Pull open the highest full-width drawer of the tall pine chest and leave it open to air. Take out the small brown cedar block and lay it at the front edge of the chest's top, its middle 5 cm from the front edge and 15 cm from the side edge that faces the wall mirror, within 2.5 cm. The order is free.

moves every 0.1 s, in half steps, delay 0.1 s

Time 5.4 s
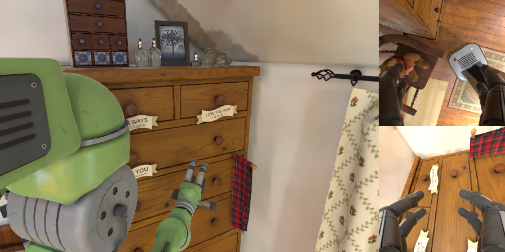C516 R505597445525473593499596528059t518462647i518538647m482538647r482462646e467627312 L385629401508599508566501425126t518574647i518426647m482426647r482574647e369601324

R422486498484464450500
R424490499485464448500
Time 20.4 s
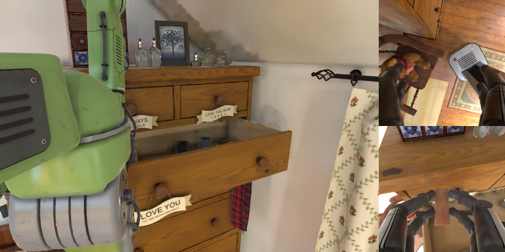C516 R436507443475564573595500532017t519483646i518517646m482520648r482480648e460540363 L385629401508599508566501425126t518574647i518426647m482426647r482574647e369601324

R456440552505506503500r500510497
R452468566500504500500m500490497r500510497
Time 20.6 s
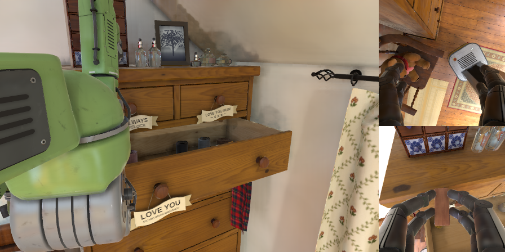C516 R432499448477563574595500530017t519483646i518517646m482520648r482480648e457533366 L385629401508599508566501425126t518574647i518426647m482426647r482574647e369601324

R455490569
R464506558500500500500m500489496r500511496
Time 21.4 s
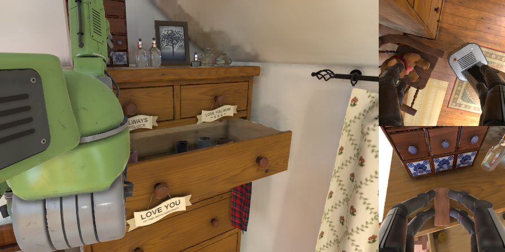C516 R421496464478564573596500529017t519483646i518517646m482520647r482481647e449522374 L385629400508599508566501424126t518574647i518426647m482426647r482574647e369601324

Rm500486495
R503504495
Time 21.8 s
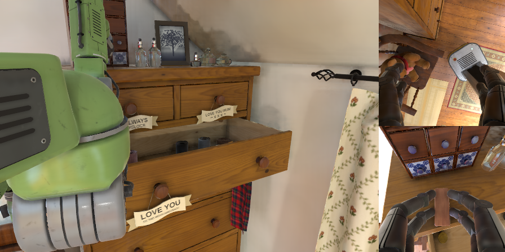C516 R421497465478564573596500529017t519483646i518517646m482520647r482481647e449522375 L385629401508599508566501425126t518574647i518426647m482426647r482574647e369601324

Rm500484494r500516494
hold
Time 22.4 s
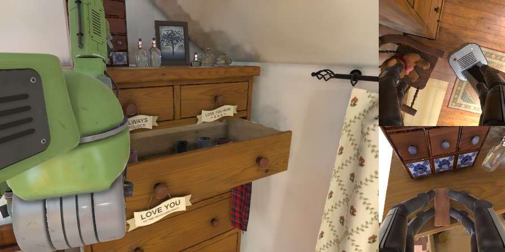C516 R421497465478564573596500529017t519483646i518517646m482519647r482481647e449522375 L385629401508599508566501424126t518574647i518426647m482426647r482574647e369601324

R506526492
R506530494m500481493
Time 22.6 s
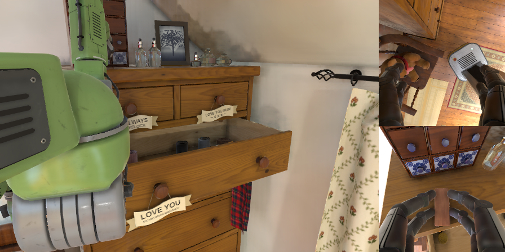C516 R421499465478564574596500529017t519483646i518517646m482519647r482481647e449524375 L385629401508599508566501425126t518574647i518426647m482426647r482574647e369601324

R505526496r500519493
R502520499
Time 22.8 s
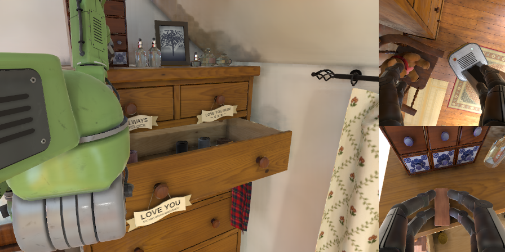C516 R421501465478564574596500529017t519483646i518517646m482519647r482481647e449526375 L385629401508599508566501425126t518574647i518426647m482426647r482574647e369601324

R502516499m500480493r500520493
hold
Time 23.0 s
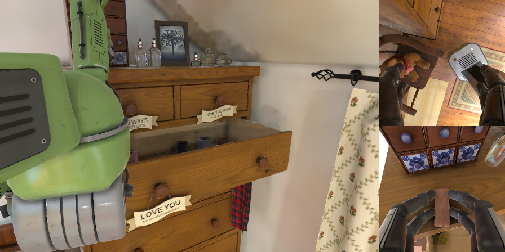C516 R421503466478564574596500529017t519483646i518517646m482519647r482481647e449528375 L385629401508599508566501425126t518574647i518426647m482426647r482574647e369601324

Rm500479492r500520492
Rr500521492
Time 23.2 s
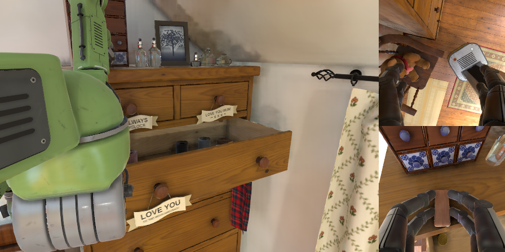C516 R421503466478564573596500529017t519483646i518517646m482519647r482481647e449529375 L385629401508599508566501425126t518574647i518426647m482426647r482574647e369601324

hold
Rm500478492
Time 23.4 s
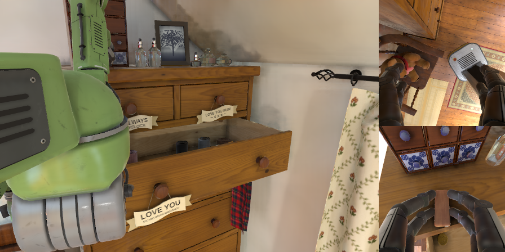C516 R421503466478564573596500529017t519483646i518517646m482519647r482481647e449528375 L385629401508599508566501425126t518574647i518426647m482426647r482574647e369601324

Rr500522491
R503502491m500478491
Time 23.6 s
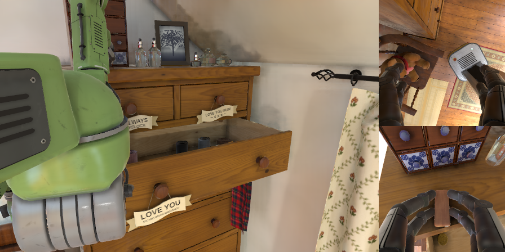C516 R421503466478564573596500529017t519483646i518517646m482519647r482481647e449528375 L385629401508599508566501425126t518574647i518426647m482426647r482574647e369601324

hold
Rm500477491r500523491
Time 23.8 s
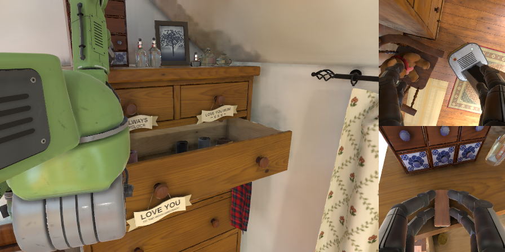C516 R421503466478564573596500529017t519483646i518517646m482519647r482481647e449528375 L385629401508599508566501425126t518574647i518426647m482426647r482574647e369601324

hold
Rm500476490r500523490
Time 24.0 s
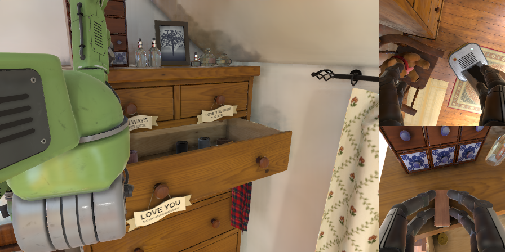C516 R421503466478564573596500529017t519483646i518517646m482519647r482481647e449528375 L385629401508599508566501425126t518574647i518426647m482426647r482574647e369601324

Rt500498500i500502500m500478490r500522490
Rt500492500i500508500m500484492r500516492
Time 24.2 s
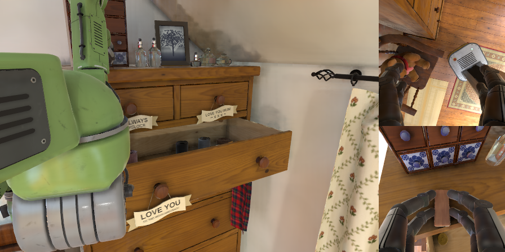C516 R421503466478564573596500529018t519483646i518517646m482519647r482481647e449528375 L385629401508599508566501425126t518574647i518426647m482426647r482574647e369601324

Rt500487500i500513500m500491493r500509493
Rt500487500i500514500m500496495r500504495
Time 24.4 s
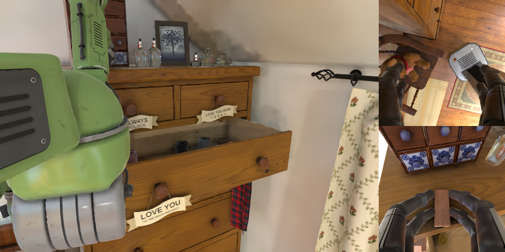C516 R421503466478564573596500529027t519478647i518521646m482519646r482481646e449528375 L385629401508599508566501425126t518574647i518426647m482426647r482574647e369601324

Rm500498496r500502496
Rm500500498r500499498
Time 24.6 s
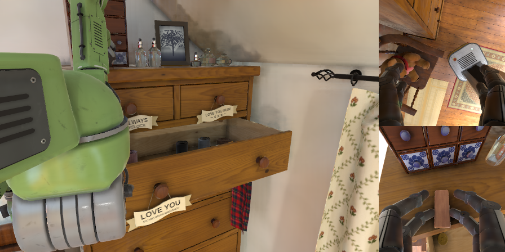C516 R421503466478564573596500529045t519469647i518530647m482520644r482480644e449528375 L385629401508599508566501425126t518574647i518426647m482426647r482574647e369601324

Rm500503500r500497500
Rm500505501r500496501
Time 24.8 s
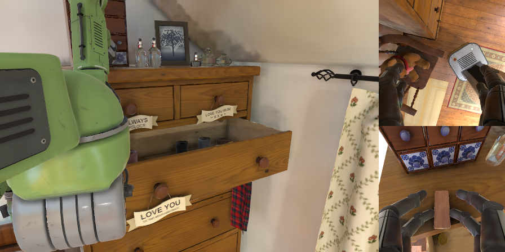C516 R421503466478564573596500529049t519467647i518533646m482521643r482479643e449528375 L385629401508599508566501425126t518574647i518426647m482426647r482574647e369601324

R505502490m500507502r500494502
R507492481m500509503r500491503
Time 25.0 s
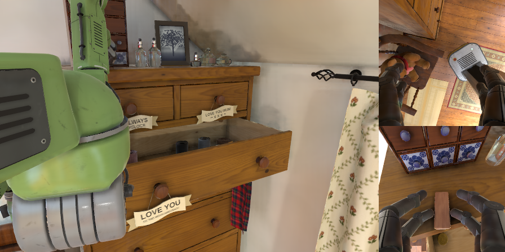C516 R421503465478564573596500529050t519467647i518533646m482525644r482475644e449528375 L385629401508599508566501425126t518574647i518426647m482426647r482574647e369601324

R511478469m500508503r500492503
R515460455503500501500
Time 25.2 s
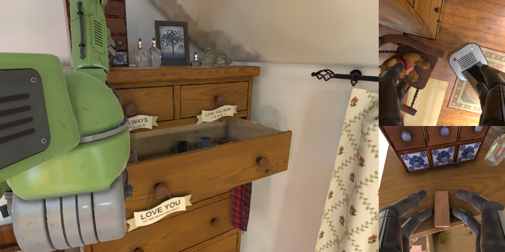C516 R421502464478564573596500529050t519467647i518533646m482529646r482471645e449528375 L385629401508599508566501425126t518574647i518426647m482426647r482574647e369601324

R518448446505500503500
R519442441508500504500r500499500
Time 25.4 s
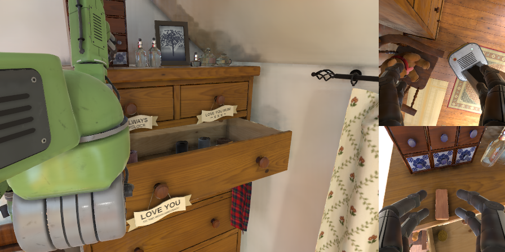C516 R422497460478563574596500529050t519467647i518533646m482532647r482468647e450526373 L385629401508599508566501425126t518574647i518426647m482426647r482574647e369601324

R519444441510500505500e492474502
R516454451509500503500
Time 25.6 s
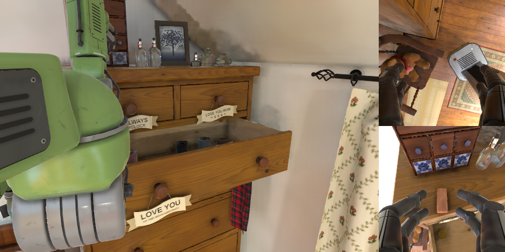C516 R424490454477560576596500529050t519467647i518533646m482533647r482467647e451523370 L385629401508599508566501424126t518574647i518426647m482426647r482574647e369601324

R513464462507500502500
R509480476504500501500
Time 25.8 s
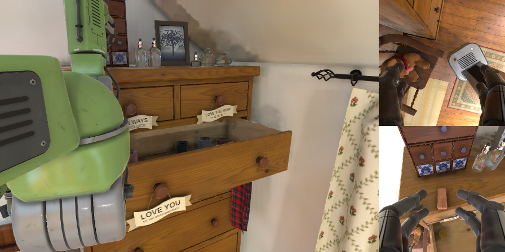C516 R425485450476557579596500529050t519467647i518533646m482533647r482467647e451521368 L385629401508599508566501424126t518574647i518426647m482426647r482574647e369601324

hold
hold
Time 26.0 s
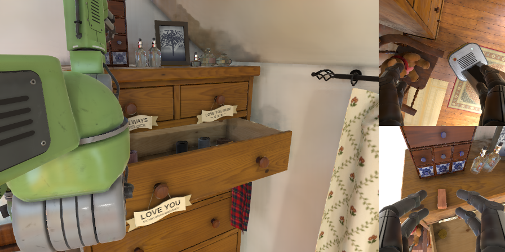C516 R426483449476556579596500529050t519467647i518533646m482533647r482467647e452520367 L385629401508599508566501424126t518574647i518426647m482426647r482574647e369601324

hold
hold
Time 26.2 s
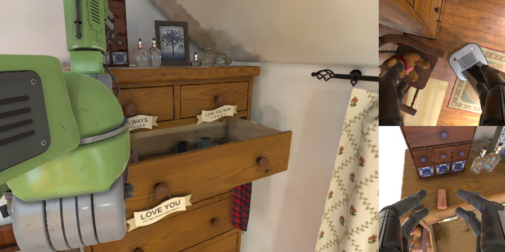C516 R426483449477556579596499529050t519467647i518533646m482533647r482467647e451520367 L385629401508599508566501425126t518574647i518426647m482426647r482574647e369601324

hold
hold
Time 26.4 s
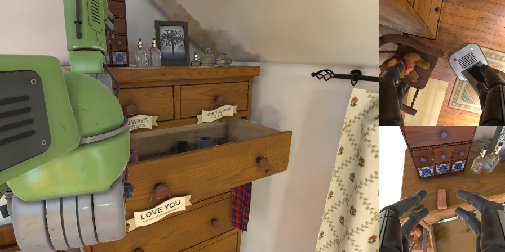C516 R426483449477556579596500529050t519467647i518533646m482533647r482467647e451520367 L385629401508599508566501425126t518574647i518426647m482426647r482574647e369601324

hold
hold
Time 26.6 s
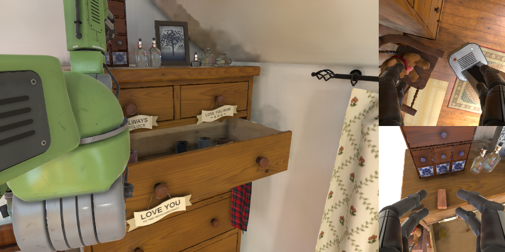C516 R426483449477556579596500529050t519467647i518533646m482533647r482467647e451520367 L385629401508599508566501424126t518574647i518426647m482426647r482574647e369601324

hold
hold
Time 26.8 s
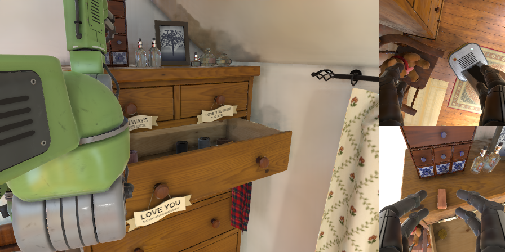C516 R426483449477556579596500529050t519467647i518533646m482533647r482467647e451520367 L385629401508599508566501424126t518574647i518426647m482426647r482574647e369601324

hold
hold
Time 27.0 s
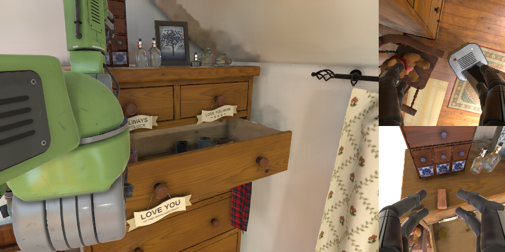C516 R426483449477556579596500529050t519467647i518533646m482533647r482467647e451520367 L385629401508599508566501425126t518574647i518426647m482426647r482574647e369601324

hold
hold
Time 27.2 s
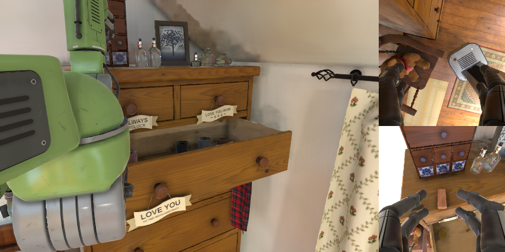C516 R426483449477556579596500529050t519467647i518533646m482533647r482467647e451520367 L385629401508599508566501425126t518574647i518426647m482426647r482574647e369601324

hold
hold
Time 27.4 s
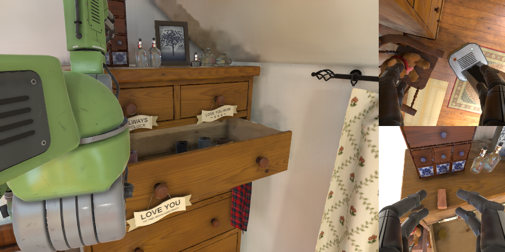C516 R426483449477556579596500529050t519467647i518533646m482533647r482467647e451520367 L385629401508599508566501425126t518574647i518426647m482426647r482574647e369601324

done
